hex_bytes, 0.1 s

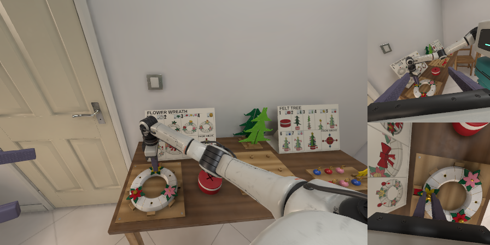R -145 537 466, 0 100 1, 9 1 -100, 17. L -294 201 150, 76 28 58, 60 3 -80, 128. Base. Head -36 30. Camera 1365, 0 50 87, 100 0 0

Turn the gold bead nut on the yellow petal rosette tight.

7F9800800800800800CAD800800800800800800000800800800800800
